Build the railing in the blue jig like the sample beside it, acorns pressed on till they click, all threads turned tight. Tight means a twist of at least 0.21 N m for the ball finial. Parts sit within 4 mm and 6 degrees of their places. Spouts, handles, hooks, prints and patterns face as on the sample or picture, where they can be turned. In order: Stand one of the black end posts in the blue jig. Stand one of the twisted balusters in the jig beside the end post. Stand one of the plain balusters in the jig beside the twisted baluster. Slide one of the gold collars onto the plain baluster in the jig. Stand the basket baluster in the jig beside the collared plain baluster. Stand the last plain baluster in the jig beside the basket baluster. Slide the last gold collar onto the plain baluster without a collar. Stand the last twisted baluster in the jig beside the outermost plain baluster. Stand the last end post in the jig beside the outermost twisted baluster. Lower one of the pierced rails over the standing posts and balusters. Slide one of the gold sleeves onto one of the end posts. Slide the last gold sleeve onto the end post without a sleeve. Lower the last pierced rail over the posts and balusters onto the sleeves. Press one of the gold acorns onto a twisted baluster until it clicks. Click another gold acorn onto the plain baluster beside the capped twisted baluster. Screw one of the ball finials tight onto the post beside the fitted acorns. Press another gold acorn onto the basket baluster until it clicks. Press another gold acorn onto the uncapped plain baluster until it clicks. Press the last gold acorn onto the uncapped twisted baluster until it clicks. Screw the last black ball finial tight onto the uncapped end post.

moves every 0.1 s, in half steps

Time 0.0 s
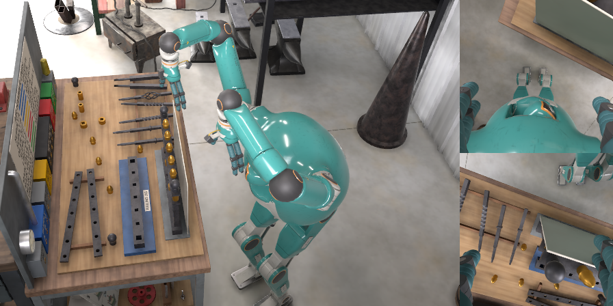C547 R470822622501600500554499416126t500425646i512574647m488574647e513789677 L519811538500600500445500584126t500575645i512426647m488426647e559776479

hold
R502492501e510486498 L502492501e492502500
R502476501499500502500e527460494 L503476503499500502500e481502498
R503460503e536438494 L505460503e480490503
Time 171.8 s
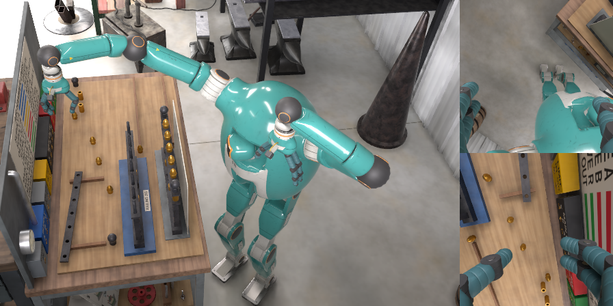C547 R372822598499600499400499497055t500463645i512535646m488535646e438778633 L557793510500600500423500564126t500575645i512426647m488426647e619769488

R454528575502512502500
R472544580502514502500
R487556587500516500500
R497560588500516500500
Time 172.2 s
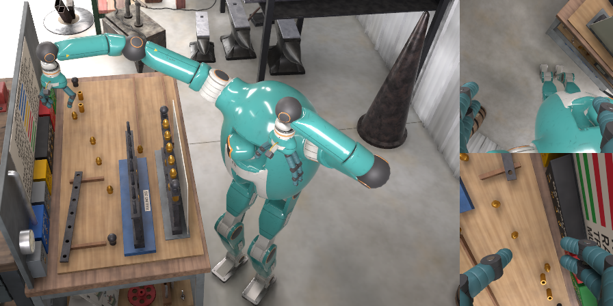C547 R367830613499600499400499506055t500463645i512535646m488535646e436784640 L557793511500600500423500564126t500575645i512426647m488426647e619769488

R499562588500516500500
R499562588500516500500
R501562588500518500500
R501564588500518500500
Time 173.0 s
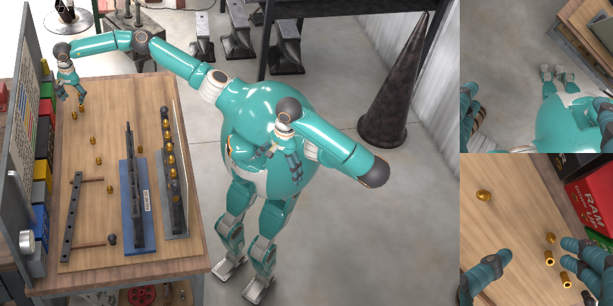C547 R367860654500600500406500533055t500463645i512535646m488535646e441793664 L557793511500600500423500564126t500575645i512426647m488426647e619769488

R501562586500516500500
R500560582500514500500
R499556570500512500500
R500548552500510500500e492526499
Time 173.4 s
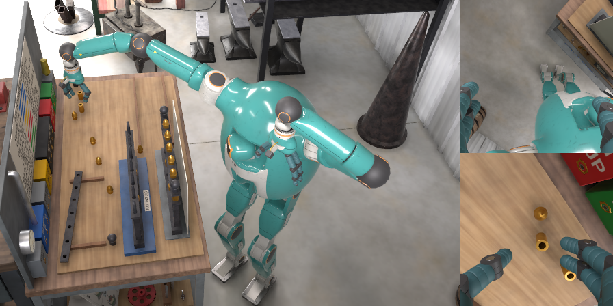C547 R367873671500600500410500543055t500463645i512535646m488535646e440798665 L557793511500600500423500564126t500575645i512426647m488426647e619769488

R500534532e494524502
R501522514500502500500e498512500
R500510504
hold
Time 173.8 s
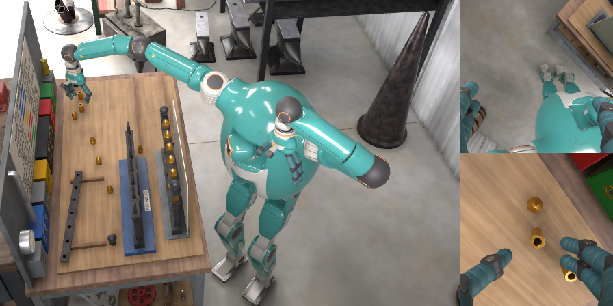C547 R367877674500600499411500545055t500463645i512535646m488535646e439801665 L557793511500600500423500564126t500575645i512426647m488426647e619769488

hold
R498524500t500504500i500496500m500496500
R498546498t500512500i500489500m500489500
R498552498i500489500m500489500
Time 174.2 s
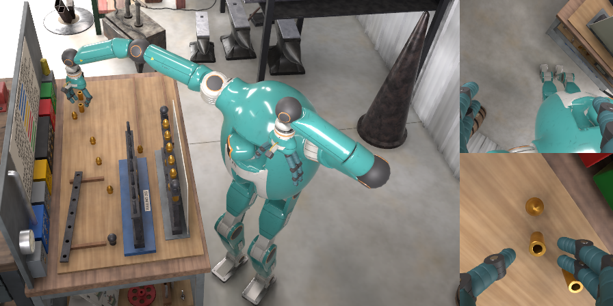C547 R367884674500600500411500545042t500470645i512530646m488530646e438804663 L557793511500600500423500564126t500575645i512426647m488426647e619769488

R498544500t500512500i500489500m500489500
R500530500t500511500i500489500m500489500
R502516500t500511500i500489500m500489500
R500506500t500510500i500489500m500489500
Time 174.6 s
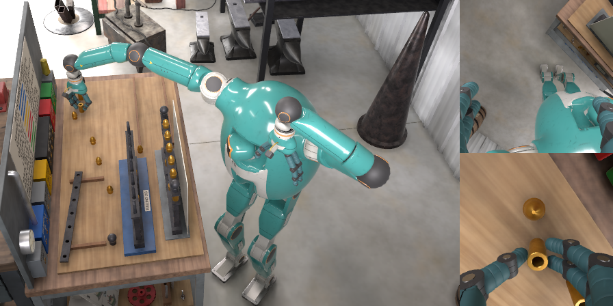C547 R367889674500600500411500545020t500482645i512518646m488518646e436807662 L557793511500600500423500564126t500575645i512426647m488426647e619769488

Rt500510497i500493498m500493498
Rt500523487i500483492m500483492
Rt500536474i500473484m500472484
Rt500535474i500473484m500471483
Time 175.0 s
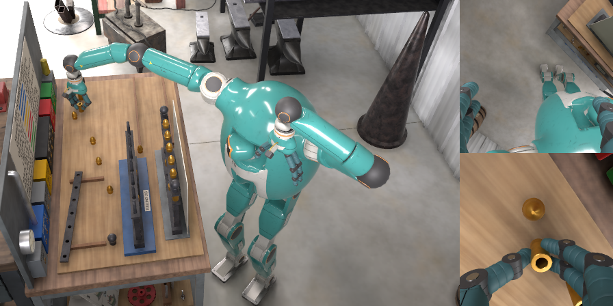C547 R366889674500600500411500545008t500489643i512513645m488515646e436807662 L557793511500600500423500564126t500575645i512426647m488426647e619769488

Rt500535474i500472483m500469482
Ri500471483m500468481
R500498500t500533476
R500490500
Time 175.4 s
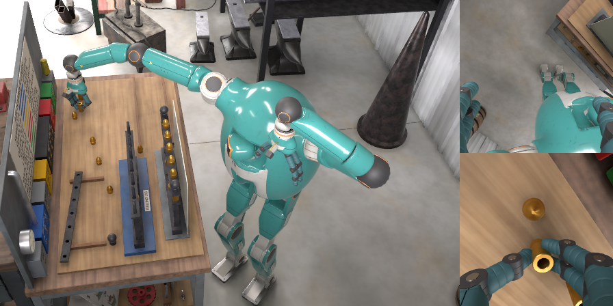C547 R366889674500600500411500545008t500489642i512513645m488515646e436807662 L557793511500600500423500564126t500575645i512426647m488426647e619769488

R500478500
R500460500
R500448500
R500446500
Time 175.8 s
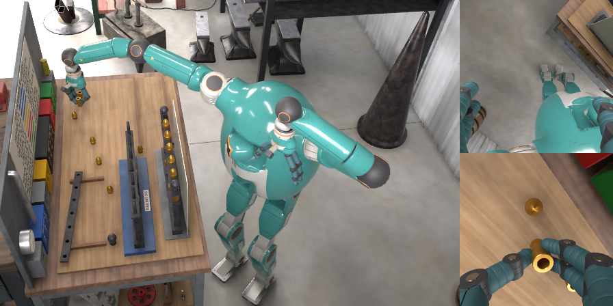C547 R366880674500600500411500545008t500489642i512513645m488515646e438803663 L557793511500600500423500564126t500575645i512426647m488426647e619769488

R502454500
R500474500
R500490500
hold
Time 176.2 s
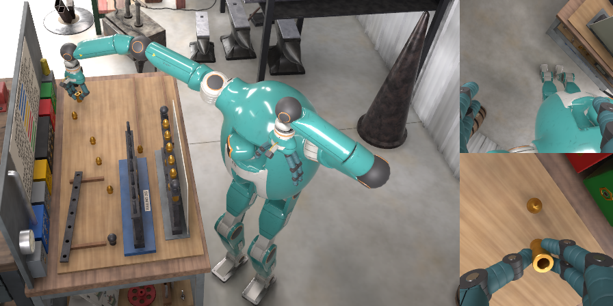C547 R366875674500600500411500545008t500489642i512513645m488515646e439801665 L557793511500600500423500564126t500575645i512426647m488426647e619769488

R500500500
R500500498
R503496490
R508492477t500532477m500467480
R515484455
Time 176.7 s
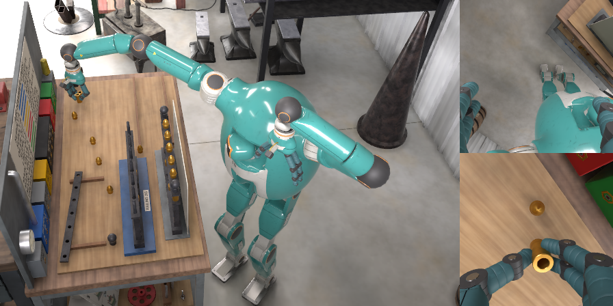C547 R367875671500600500411500545008t500489642i512513645m488515646e440800666 L557793511500600500423500564126t500575645i512426647m488426647e619769488

R523476436502498500500
R529470416502496500500
R531466404500496500500
R532464402500496500500
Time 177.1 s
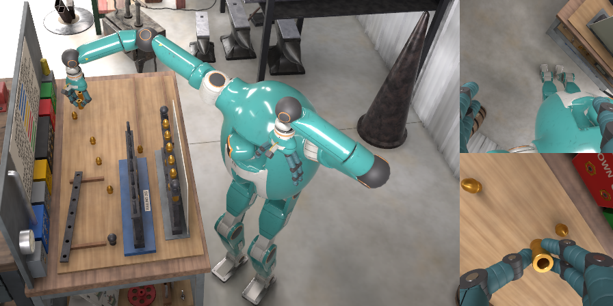C547 R373868654500600501410500543008t500489642i512513645m488515645e445795671 L557793511500600500423500564126t500575645i512426647m488426647e619769488

R531464404500496500500
R532464400500496498500
R532466402500496498500
R534466402500496498500
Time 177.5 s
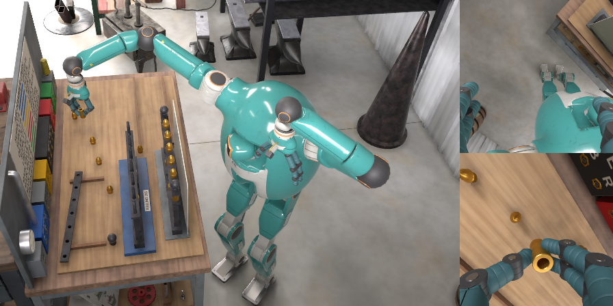C547 R380860633500600502408499540008t500489642i512513645m488515645e444794670 L557793511500600500423500564126t500575645i512426647m488426647e619769488

R534466402500496500500
R534466402500496500500
R534464400500496500500
R532464400500496498500
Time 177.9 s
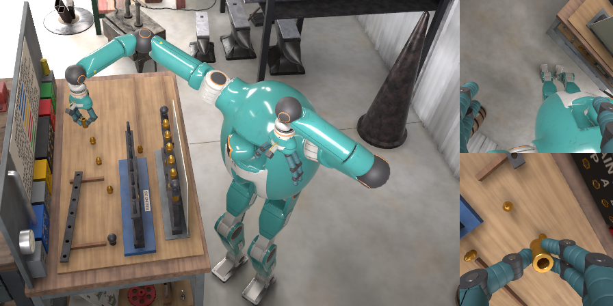C547 R388853611500600502407499537008t500489642i512513645m488515645e441792663 L557793511500600500423500564126t500575645i512426647m488426647e619769488

R532464400500496498500e480486444
R534466400500496500500t500532478m500467479e482480440
R536466402500496500500
R537466405500496500500
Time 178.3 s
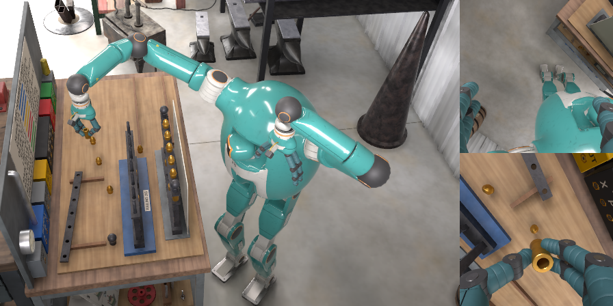C547 R396845590500600503406499534008t500489642i512513645m488515645e437789651 L557793511500600500423500564126t500575645i512426647m488426647e620769488

R541466407
R547466407500498502500
R555468410502500502500
R559468412502500504500e501478436
